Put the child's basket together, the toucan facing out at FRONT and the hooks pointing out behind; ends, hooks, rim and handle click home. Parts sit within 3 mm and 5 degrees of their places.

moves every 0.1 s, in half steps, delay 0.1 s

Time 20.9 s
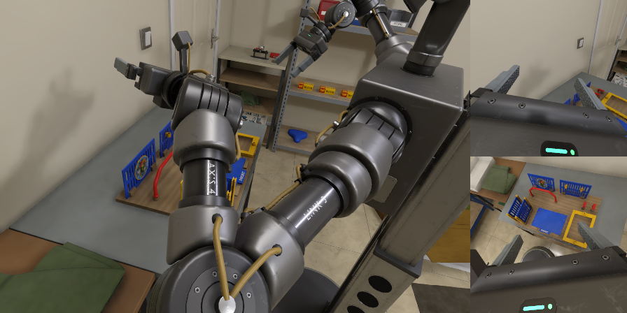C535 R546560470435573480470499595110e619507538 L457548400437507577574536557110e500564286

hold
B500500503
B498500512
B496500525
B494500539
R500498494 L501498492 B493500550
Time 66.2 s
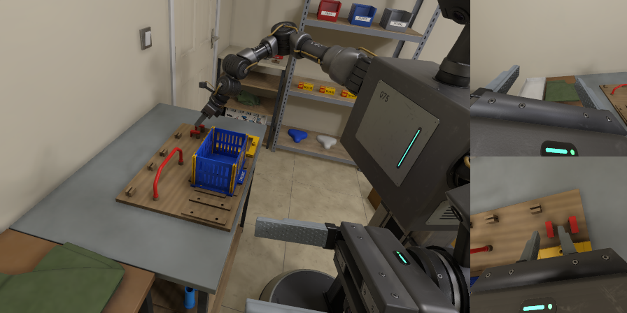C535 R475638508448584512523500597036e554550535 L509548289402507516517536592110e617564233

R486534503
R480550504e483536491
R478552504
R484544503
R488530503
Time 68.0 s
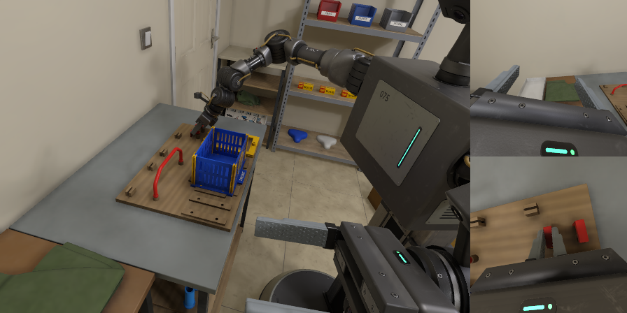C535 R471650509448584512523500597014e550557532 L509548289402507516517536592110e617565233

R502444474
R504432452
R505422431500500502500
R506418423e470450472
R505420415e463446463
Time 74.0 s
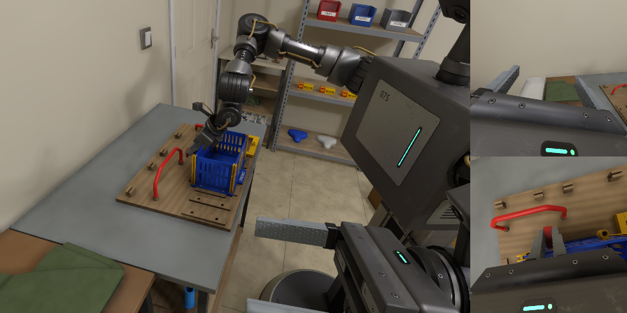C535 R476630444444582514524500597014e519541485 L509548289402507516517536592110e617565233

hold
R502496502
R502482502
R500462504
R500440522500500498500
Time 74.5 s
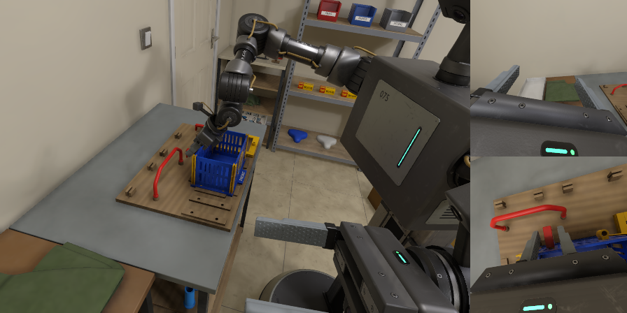C535 R476630444444582513524500597035e519541486 L509548289402507516517536592110e617565233

R501428544
R504436576e547454583
R506454602500500498500
R507478618
R505490620498500498500
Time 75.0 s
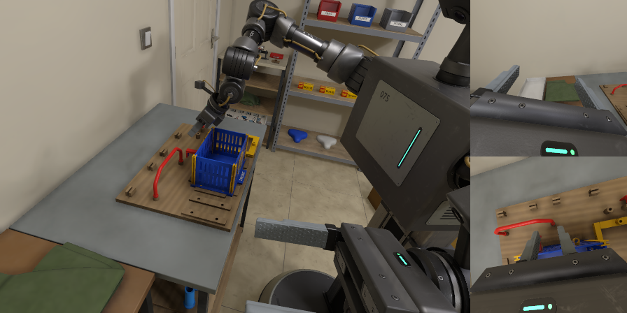C535 R476616457445583513523500597035e527531500 L509548289402507516518536592110e617565233

R505502620
R503508620500500498500e578526598
R505518618e577530586
R505528616500500498500e576536578
R505540612e574544568 Le502494502
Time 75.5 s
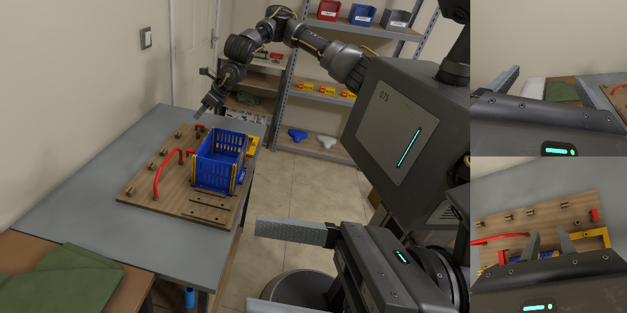C535 R477616486447584513523500597035e545537525 L509548289402507516518536592110e617564233

R505552610e567542557
R506562602e558544546
R505564594500498498500
R504562580
R503552566
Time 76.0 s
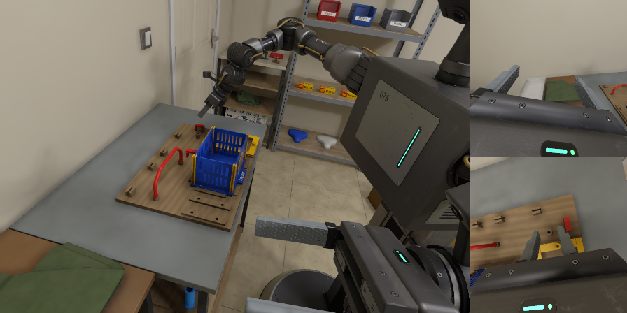C535 R479629511448584512523500597035e560547538 L509548289402507516518536592110e617564233

R502538546e519526513
R502524530e515526511
R501512514e508516505
R500504506
hold
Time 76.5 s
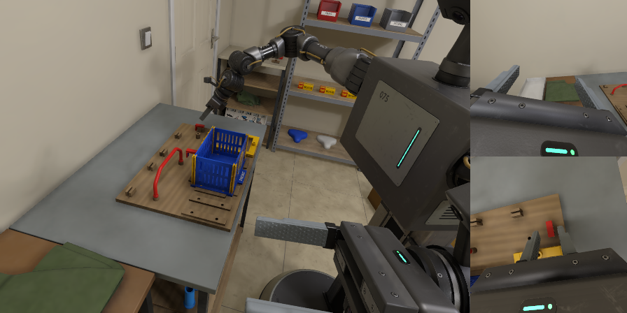C535 R479638522448585512523500597035e565553541 L509548289402507516517536592110e617564233

hold
hold
hold
R500500498
hold
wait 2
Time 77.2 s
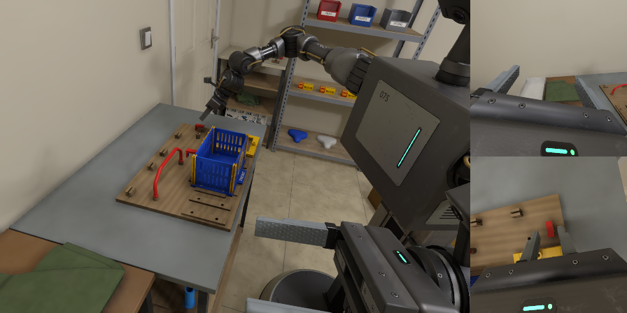C535 R479638522448585512523500597035e565553541 L509548289402507516517536592110e617564233

R494516500
R486534503
R480550506
R478552506
R484544505
R488530503
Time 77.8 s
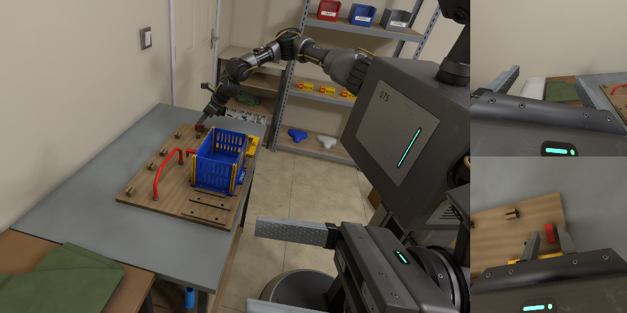C535 R476646522448585512522500597035e561556539 L509548289402507516517536592110e617564233

R494514502
hold
hold
R502500500500500500464
hold
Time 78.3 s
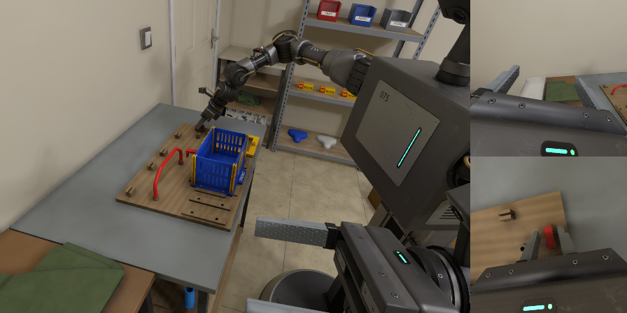C535 R474650523448585512522500597035e559558538 L509548289402507516517536592110e617564233

hold
hold
hold
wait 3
R500484498
R500466494
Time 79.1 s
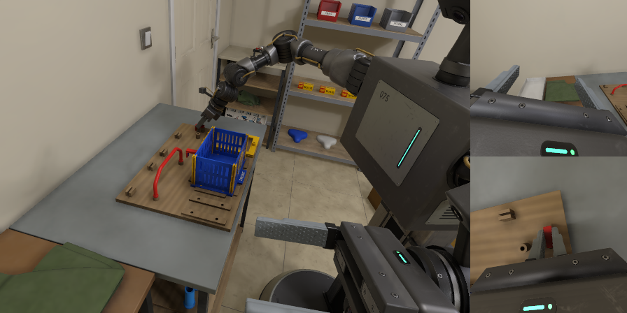C535 R474650523448585512522500597014e559558538 L509548289402507516517536592110e617564233

R502448476
R506440453500502502500
R509432431e487468493
R512432419e477466486
R511436409500500502500e468466478
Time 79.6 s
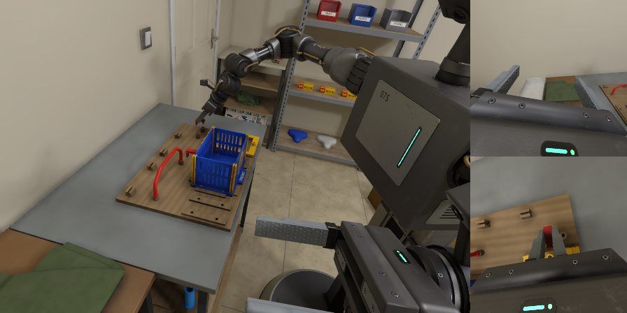C535 R476636513447584512523501597014e559553538 L509548289402507516517536592110e617564233

R512446403e457466469
R512458399502500502500
R514470395
R514484393
R514494399500500502500
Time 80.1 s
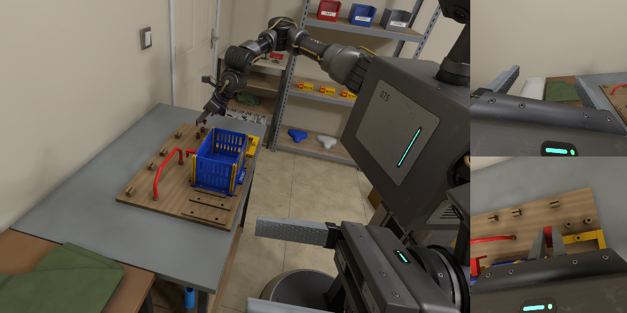C535 R479625490445583513523500597014e549545530 L509548289402507516517536592110e617564233

R513502415
R511504431e449486442
R506502449500502500500
R505502463
R504504474
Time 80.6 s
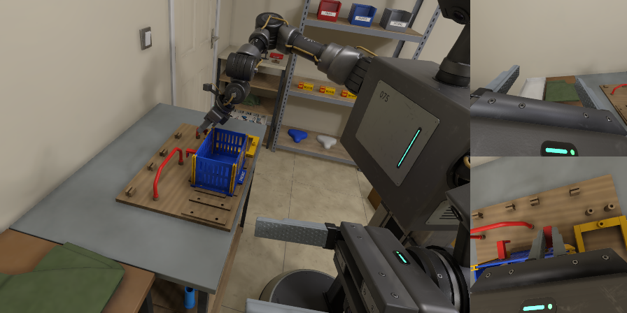C535 R481625472445582514524500597014e535542516 L509548289402507516517536592110e617564233

R504506480
R501504488
R502502494
hold
hold
hold
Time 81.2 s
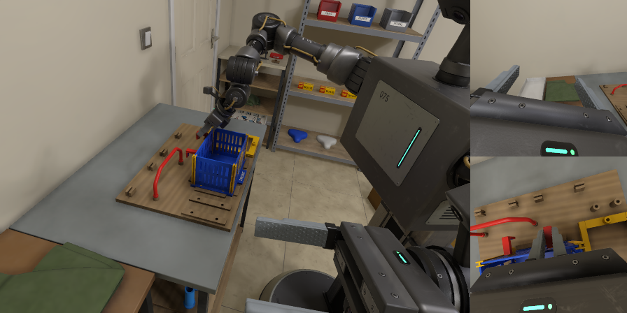C535 R482626468445582514524500597014e532542512 L509548289402507516517536592110e617564233

hold
hold
R500500502
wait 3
R500502500
R500504500
R500506500
R500506500
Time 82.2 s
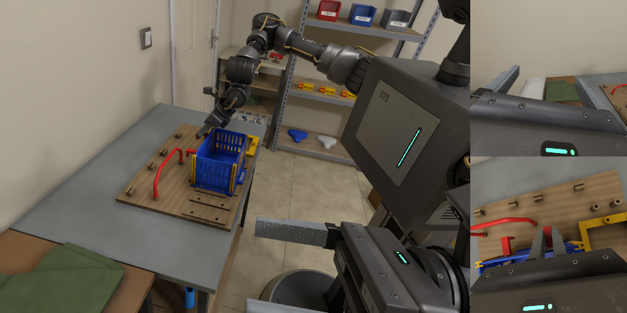C535 R482627468445582514524500597014e532542512 L509548289402507516517536592110e617564233

R500506500
R500506500
R500506500
R500506500
hold
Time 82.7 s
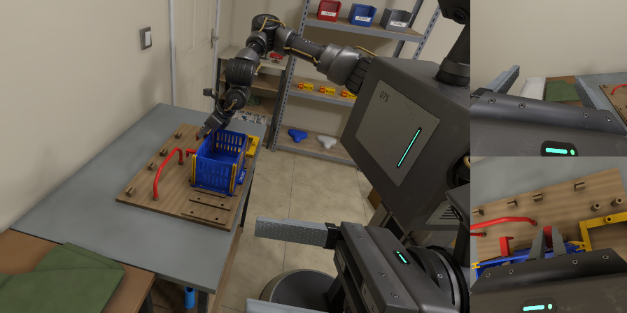C535 R482628468445582514524500597014e532543512 L509548289402507516517536592110e617564233

hold
hold
R502508500
R502516500
R502520500
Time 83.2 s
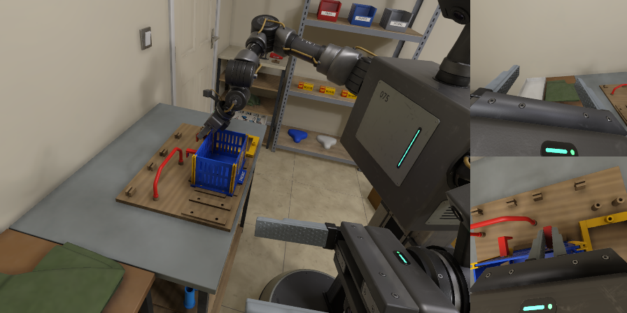C535 R482630468445582514524500597014e532544512 L509548289402507516517536592110e617564233

R502518500
R504524500
R502526500
R502528500
R502526500
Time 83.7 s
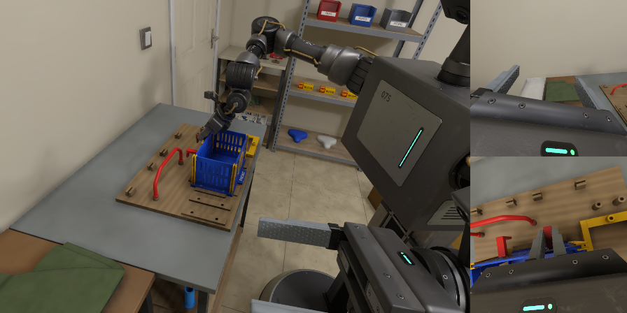C535 R482630468444581514524500597015e531545512 L510548289402507516517536592110e617564233

R500516500
R500506502
R500500502
R500496502
R500494500500500500500
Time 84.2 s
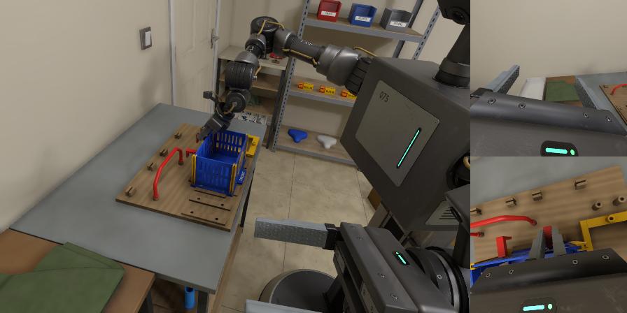C535 R482630468445582514524500597014e531545512 L509548289402507516517536592110e617564233

R500492500
hold
hold
hold
R500504500
R502506500
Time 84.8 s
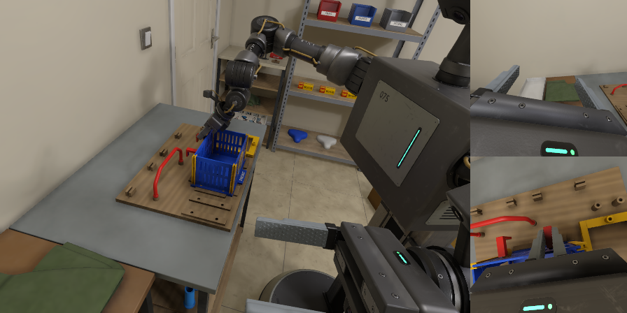C535 R482630468445582514524500597014e532544512 L509548289402507516517536592110e617564233

R502506500
R500504500500500500521
hold
R500502500
hold
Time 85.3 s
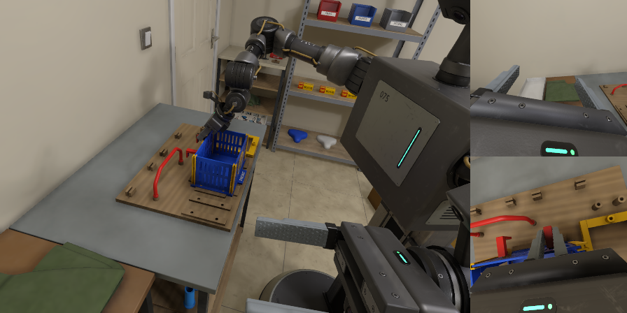C535 R482631468445582514524500597024e531545512 L509548289402507516517536592110e617564233

R500498500
R502482500
R504462504
R513438517e524458522
R527428534500500500506e541446539
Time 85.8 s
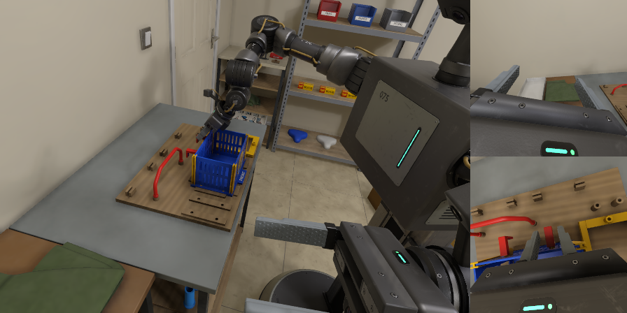C535 R482628469445582514524500597035e532543512 L509548289402507516517536592110e617564233

R547434561e563444557
R562456579e580468576
R571480593e597500593
R574498597e608526596
R574518595e615544591
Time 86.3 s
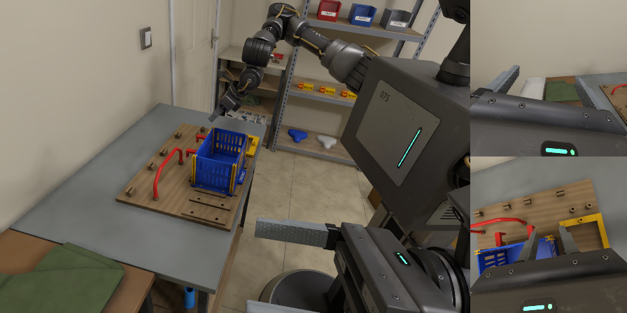C535 R493615483444582514524500597041e548535527 L509548289402507516518536592110e617564233

R571530589e625566587
R567548585e628580574
R563560581e633580558
R556574574
R551582566
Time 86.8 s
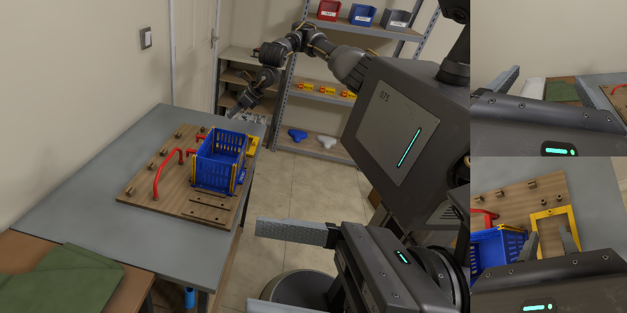C535 R510623504445582514524500597041e577550546 L509548289402507516518536592110e617564233

R542574555
R536564545
R524546530
R518532519
R507516510
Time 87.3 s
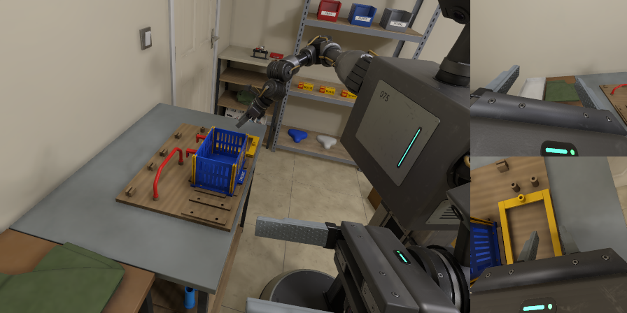C535 R520640517445582514524500597041e599560551 L509548289402507516518536592110e617564233

hold
hold
hold
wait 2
R494514500
R486532503
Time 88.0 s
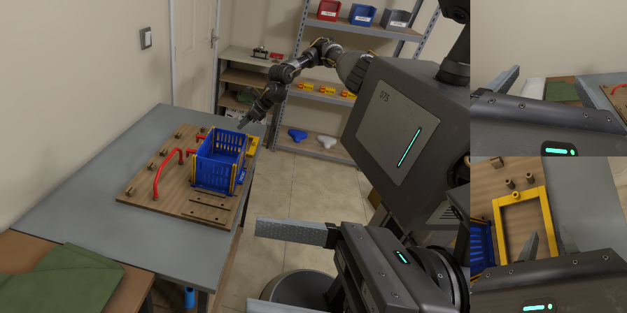C535 R521642518445582514524500597041e601561551 L509548289402507516517536592110e617564233

R480550506
R478554506
R484546505
R488530503
R494514500
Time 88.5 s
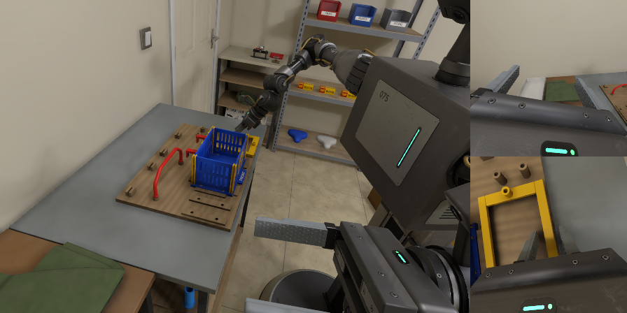C535 R516653520445582514524500597041e593560550 L509548289402507516518536592110e617564233

hold
hold
R500500500500500500460
R500500500500500500460
R500500500500500500460
R500500500500500500465
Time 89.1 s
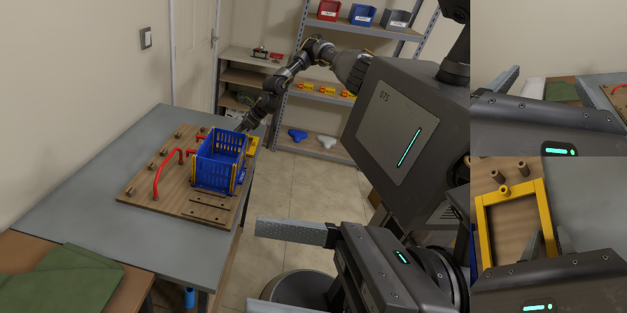C535 R516654519445582514524500597027e591560550 L509548289402507516517536592110e617564233

hold
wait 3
R500480500
R500456500
R500424500
R500402498
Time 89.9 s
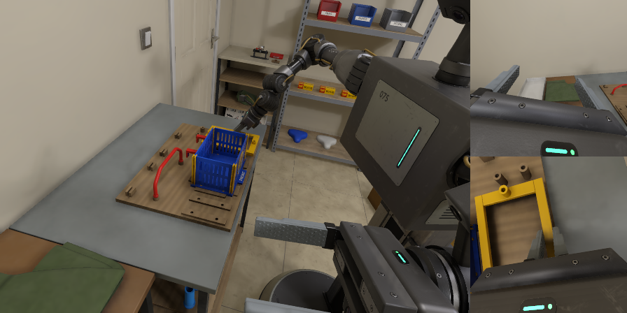C535 R516650519445582514524500597017e593560550 L509548289402507516517536592110e617564233

R500382496500498500500
R498376494500496500500
R491378483500488500500
R483388467502478500500
R474420450502466500500
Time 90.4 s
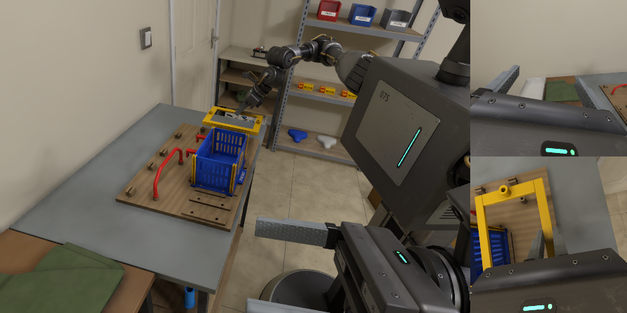C535 R515624518444582511520500598017e599559551 L509548289402507516517536592110e617564233

R469452438502460500500
R467480432500456500500
R469492432500456500500
R471500432500456500500
R471500434500456500500
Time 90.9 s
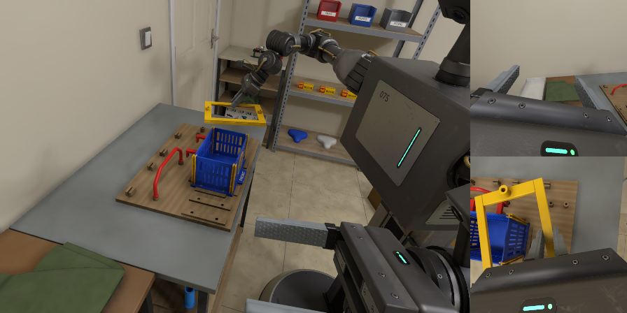C535 R509612504443582494488499599017e591555550 L509548289402507516517536592110e617564233

R473500434500456500500
R471498434500456502500
R473498432500456502500
R473500434500456502500
R473502436500456500500
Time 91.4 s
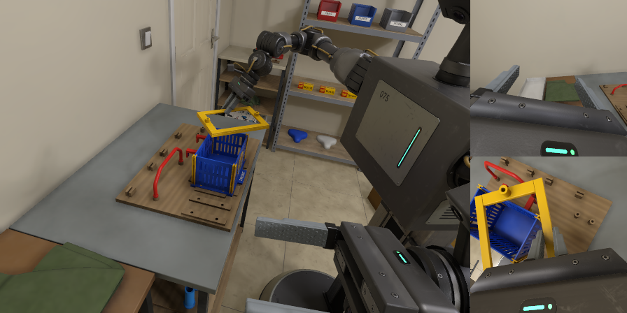C535 R502612488448582475453497588017e581552548 L509548289402507516517536592110e617564233

R473504436500456500500
R473504436500456502500
R475508436502456502500
R475510436502456502500
R475512438500456500500
